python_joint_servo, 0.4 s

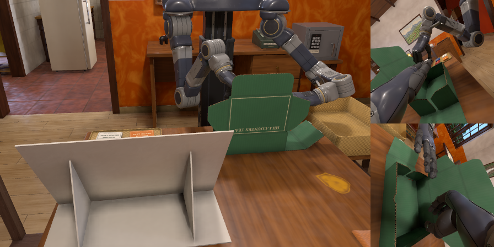R joints -15 25 -6 114 6 -94 -32, 480 -51 886, 31 -19 -93, 64 77 5, 23, tips 15 28 124, 21 66 126, 4 66 126, -13 67 122, -28 69 109. L joints 60 49 -73 80 113 -81 -73, 450 137 844, -7 -52 -85, -12 85 -51, 29, tips 56 -104 74, 27 -144 97, 4 -153 102, -17 -145 98, -40 -124 85. Torso joints 500. Base. Camera 1436 -324 1304, -90 10 -43, 11 99 0
right.servo_j([-0.260, 0.439, -0.109, 1.988, 0.108, -1.645, -0.564])
right.gripper.move(0.023)
right.move_thumb(0.015, 0.028, 0.124)
right.move_index(0.021, 0.066, 0.126)
right.move_middle(0.004, 0.066, 0.126)
right.move_ring(-0.013, 0.067, 0.122)
right.move_little(-0.028, 0.069, 0.109)
left.servo_j([1.049, 0.850, -1.274, 1.392, 1.971, -1.411, -1.270])
left.gripper.move(0.029)
left.move_thumb(0.056, -0.104, 0.074)
left.move_index(0.027, -0.144, 0.097)
left.move_middle(0.004, -0.153, 0.102)
left.move_ring(-0.017, -0.145, 0.098)
left.move_little(-0.040, -0.124, 0.085)
torso.move(0.500)
base.move(0.000, 0.000, 0.000)

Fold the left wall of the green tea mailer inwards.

right.servo_j([-0.266, 0.440, -0.109, 1.987, 0.097, -1.647, -0.540])
right.gripper.move(0.024)
right.move_thumb(0.015, 0.027, 0.124)
right.move_index(0.021, 0.067, 0.126)
right.move_middle(0.004, 0.067, 0.126)
right.move_little(-0.027, 0.069, 0.109)
left.servo_j([1.053, 0.852, -1.272, 1.396, 1.972, -1.416, -1.267])
left.move_thumb(0.055, -0.104, 0.074)
left.move_index(0.027, -0.143, 0.097)
left.move_little(-0.040, -0.122, 0.085)
